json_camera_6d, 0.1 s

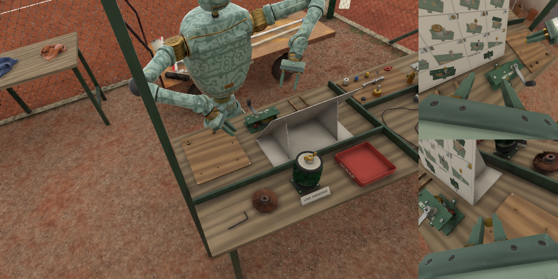R 113 -37 1281, 73 60 32, -34 73 -59, 19. L 388 -264 1329, -22 97 9, -93 -23 30, 57. Base. Camera 1025, -15 -66 -73
{"right": {"position": [0.113, -0.037, 1.281], "rotation": [0.588, -0.327, -0.739, -0.343, 0.727, -0.595], "gripper": 0.019}, "left": {"position": [0.388, -0.264, 1.329], "rotation": [-0.312, 0.023, -0.950, -0.925, -0.234, 0.298], "gripper": 0.057}, "base": [0.000, 0.000, 0.000]}

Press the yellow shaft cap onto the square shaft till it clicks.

{"right": {"position": [0.146, -0.081, 1.297], "rotation": [0.605, -0.357, -0.712, -0.283, 0.739, -0.612], "gripper": 0.010}, "left": {"position": [0.424, -0.267, 1.321], "rotation": [-0.250, 0.120, -0.961, -0.964, -0.118, 0.237], "gripper": 0.057}, "base": [0.000, 0.000, 0.000]}
